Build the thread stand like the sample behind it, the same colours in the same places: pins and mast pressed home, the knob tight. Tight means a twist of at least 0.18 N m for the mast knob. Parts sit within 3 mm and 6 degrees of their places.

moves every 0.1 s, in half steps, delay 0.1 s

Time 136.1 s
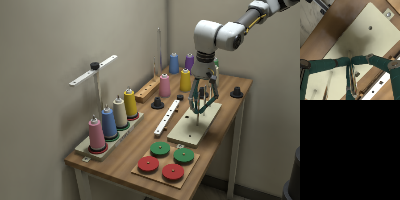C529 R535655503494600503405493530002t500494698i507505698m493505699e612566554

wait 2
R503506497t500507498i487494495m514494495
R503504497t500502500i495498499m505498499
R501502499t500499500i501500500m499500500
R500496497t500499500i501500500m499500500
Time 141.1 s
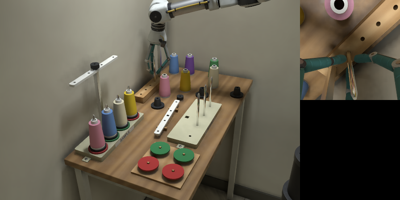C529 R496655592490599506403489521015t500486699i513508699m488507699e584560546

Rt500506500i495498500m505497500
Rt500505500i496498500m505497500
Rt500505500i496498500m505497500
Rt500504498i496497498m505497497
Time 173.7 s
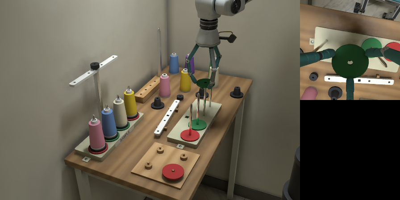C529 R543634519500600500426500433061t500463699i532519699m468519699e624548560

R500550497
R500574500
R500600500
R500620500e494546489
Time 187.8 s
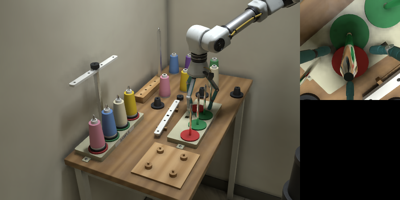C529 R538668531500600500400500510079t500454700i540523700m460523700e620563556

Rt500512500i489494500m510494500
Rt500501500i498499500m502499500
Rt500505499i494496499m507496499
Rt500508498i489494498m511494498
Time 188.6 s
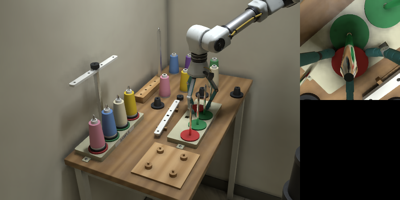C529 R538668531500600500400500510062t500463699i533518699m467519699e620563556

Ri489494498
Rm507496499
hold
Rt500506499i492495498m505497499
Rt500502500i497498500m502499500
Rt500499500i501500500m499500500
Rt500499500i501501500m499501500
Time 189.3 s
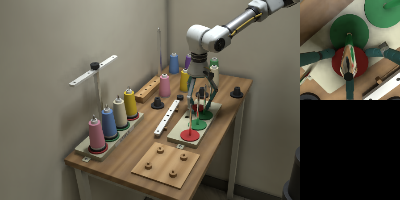C529 R538667531500600500400500510061t500462699i533519700m469517698e620563556

Rt500498500i502501500m498501500
Rt500498500i502501500m497502501
Rt500494500i504503500m493504501
Rt500494500i505503500m490506501
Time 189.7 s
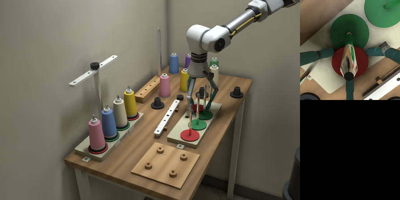C529 R538668531500600500400500510065t500460699i535520700m468518698e620563556

Rm490506501
Rm495503500
Rm501500500
R494496500500502500500
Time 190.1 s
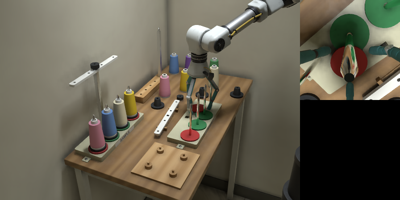C529 R538668531500600500400500510080t500454699i539523700m458524699e620563556

R487496502497504497500
R483498503496508496500
R480498504493510493500
R483498503491512495500
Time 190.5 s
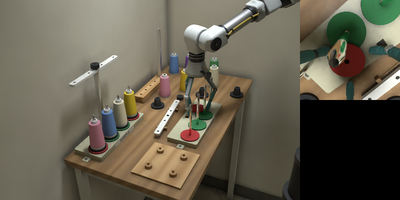C529 R536668531501600498401502512079t500454699i539523700m460523699e618563556

R486498503491512495500
hold
R496496499497504497500
R499496499
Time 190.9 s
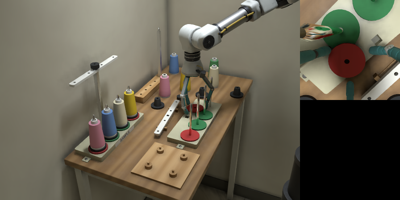C529 R534668532504600494402505518079t500454699i539523700m460523699e615564555

hold
hold
R501500499
R501502499t500503500i498499500m502498500
Rt500508500i493496500m507496500
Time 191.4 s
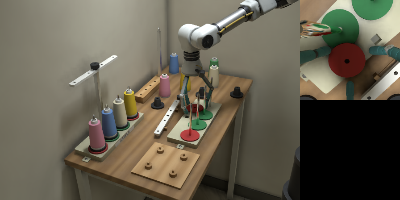C529 R534668532505600493402506518078t500454699i539523700m460523699e615564555

Rt500512500i490494500m510494500
Rt500501500i497499500m502499500
Rt500505499i492496499m507496499
Rt500508499i489494498m511494498
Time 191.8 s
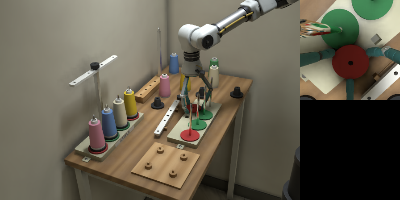C529 R534668532504600493402505518065t500461699i534520700m466520699e615564555

hold
Rt500508499i488493498m511494498
Ri489494498m510493498
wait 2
R500492497
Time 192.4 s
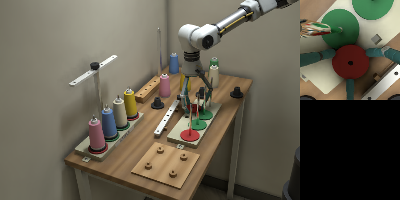C529 R534668532504600493402506518062t500464699i533519699m468519699e615564555

R500482497
R500464497500502500500
R500446497501504501500
R501418499501508501500e513462512
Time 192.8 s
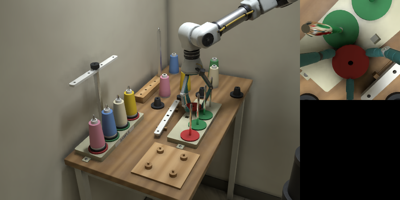C529 R534665532504600493402506518062t500464699i533519699m467519699e615563555

R501394496503510500500
R500374497503512500500
R503368497503512500500
R507372501501514501500
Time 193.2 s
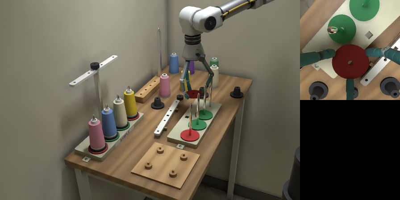C529 R534647532503600495403505524062t500464699i533519699m467519699e618555558

R514384508501516501500
R526414519504524501500
R539444531504534501500
R551474542506542503500
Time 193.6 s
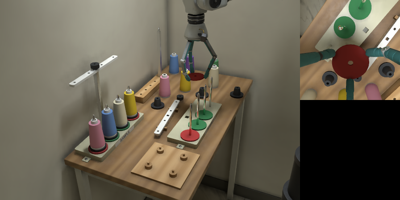C529 R537632535502600496407503536062t500464699i533519699m467519699e625549560

R558492549507544504500e578480501
R560502547507542504500
R551504542507536501500
R535502527504524501500
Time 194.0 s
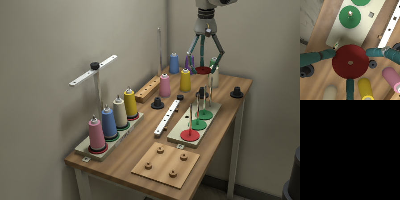C529 R546631543499600500417499556062t500464699i533519699m467519699e636546560

Ri488494498m511494498
hold
hold
hold
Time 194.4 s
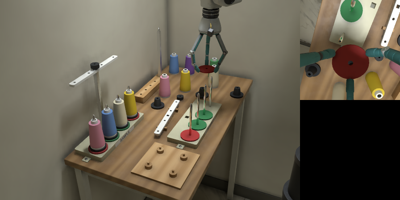C529 R548632545499600500421499561062t500464699i533519699m467519699e638546559

R508498480
R514498461
R521498445
R522500441
R518506454
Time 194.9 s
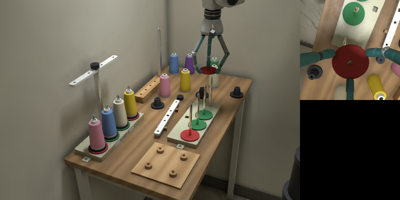C529 R550632541499600501421499561062t500464699i533519699m467519699e639546559

R510512471
R505522486
R501530493
R501540496
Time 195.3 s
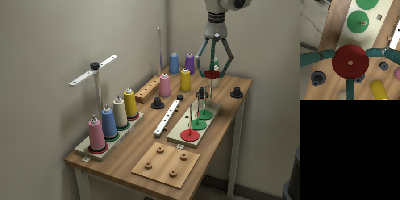C529 R552633536499600501421499561062t500464699i533519699m467519699e640547559

R501550499
R501574499
R501598501
R501620501501500501500e487540493
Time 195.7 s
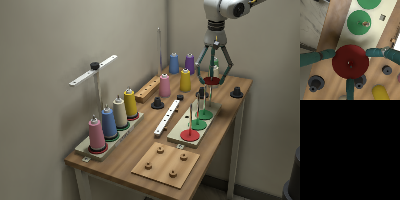C529 R552643536499600500421499561062t500464699i533519699m467519699e638552558

R501626501
R501610499
R503586497t500506499i492495499m509496499
R503552497t500502500i497498500m503499500
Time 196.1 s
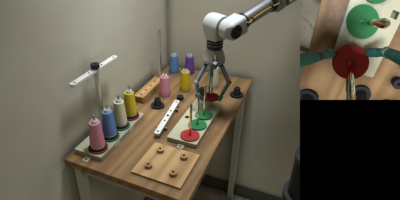C529 R552660536499600501421499561062t500464699i533519699m468519699e636557558

R501528499t500499500i501500500m499500500
Rt500498500i501501500m499500500
Rt500498500i501501500m498500500
R500498497t500498500i501501500m498501500
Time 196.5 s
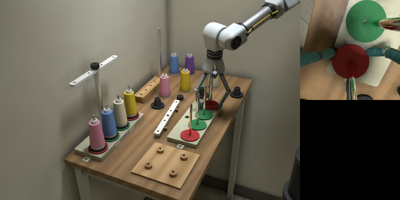C529 R552668536499600501421498561065t500462699i535520700m466520700e635560557

Rt500494500i504503500m495503500
Rt500494500i505502500
Ri503501500
R500492497t500498500i501500500
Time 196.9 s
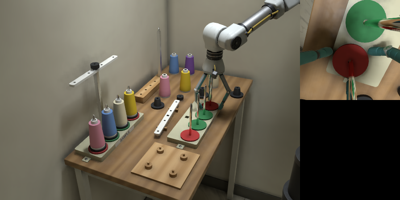C529 R552668536498600501421498561075t500457699i538522700m462522700e635560557

R500472497
R500446497
R500412497
R501384499
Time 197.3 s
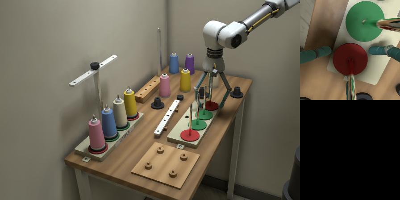C529 R552663536498600501421498561077t500455699i539522700m461523700e636557557

R503366497
R500358497e520444508
R487364499e506448508
R466380501500498500500t500503500i498499500m502498500e483454509
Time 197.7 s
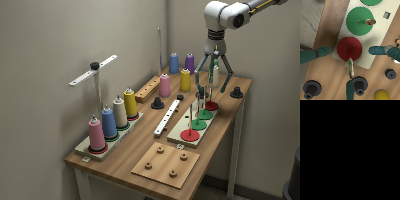C529 R552643536498600501421498561077t500455699i539522700m461523700e640549559

R434428504501494501500t500508500i493496500m507495500e449482508
R401478509503492503500t500512500i490494500m510494500
R380520512503492503500t500512500i489494500m511494500
R369538512503492503500t500502500i497498500m503498500
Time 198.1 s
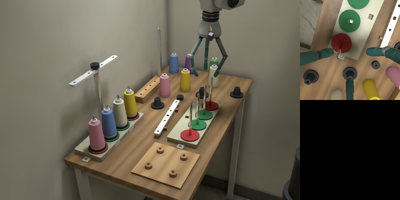C529 R544632537497600502419497559062t500463699i533519700m467518700e633547560

R366544512504492504500t500506499i491495498m509495498
R366544512503492506500t500504500i497498500m503498500
R367546514503492506500t500504499i495497499m505497499e392528476
R367546514503492506500t500500501i501501501m499501501e391524470
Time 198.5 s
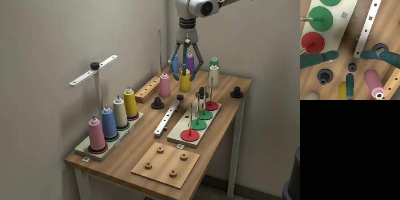C529 R523638540496600503417495555042t500471699i523514699m477513699e614553558

R369546512505492507500
R367544514505492507500
R369546512505492507500
R367546514
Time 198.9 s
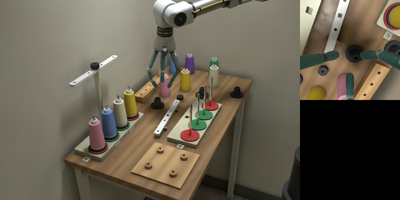C529 R501646542493600503415493552043t500471700i524514700m476514700e596557552

R369546512504494504500
R372544512504494504500
R390536510504494504500e395514419
R414528508503494506500
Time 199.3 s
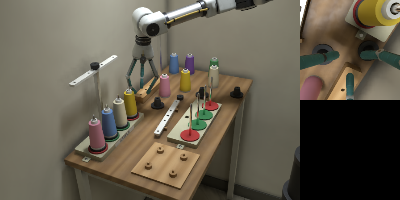C529 R478655545492600504413490548044t500471700i524514700m476514700e572562538

R448514506
hold
R492500500
R500498497501500501500
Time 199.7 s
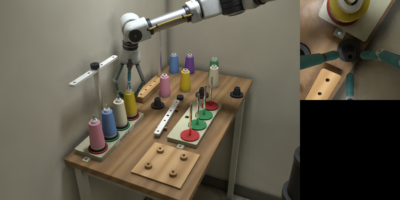C529 R469658547490599505412489546044t500471700i524514700m476514700e566563533

R500498497
hold
hold
R500518497
R501536496
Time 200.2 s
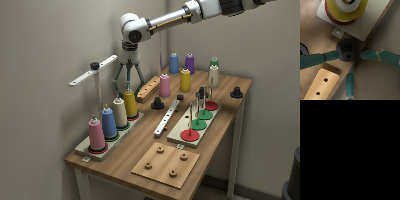C529 R468658547489599505412488546044t500471700i524514700m476514700e565563532

R501552496
R501552499t500504500i498498500m503498500
R501540496t500509500i493495500m507496500
Rt500513500i489494500m510494500
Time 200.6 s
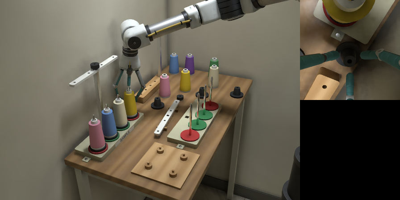C529 R468665547489599505412488546042t500472700i524514700m476514700e564566529

Rt500503500i498499500m501499500
Rt500506498i493496498m507496498
Rt500509497i489493496m512493496
R500498497t500511497i487492496m514492496
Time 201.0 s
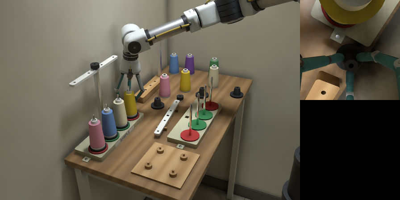C529 R468668547489599506412488546024t500482699i516509699m484509699e564568528

hold
Ri488494496
R503494497
R506474497
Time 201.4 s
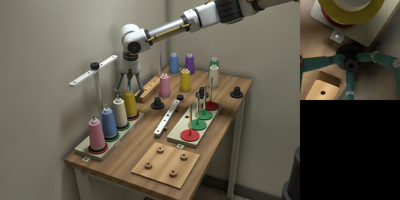C529 R468668547489599506412488546022t500484699i516509699m485509699e563568528

R514450497
R542428496e555466564
R578420496e588460587
R609424494e614462598
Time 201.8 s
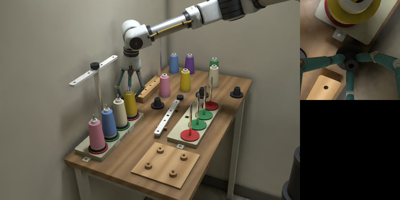C529 R470663546489599506412488546022t500484699i516509699m485509699e567566532

R627432492e628466591
R634436491
R635438489
R635438489
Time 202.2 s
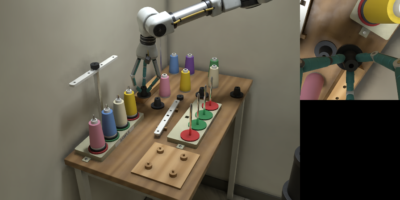C529 R491650546489599506412487546022t500484699i516509699m485509699e591559550

R635440489
R637440491
R637440491e630460533
R634440491e627460525
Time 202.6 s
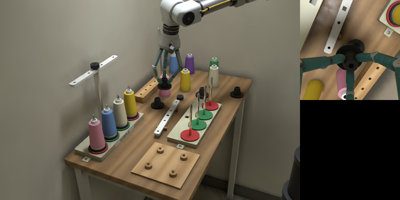C529 R512641545488599506412487546022t500484699i516509699m485509699e612554557

R634440491e628456518
R633440489
R628442491
R611450492
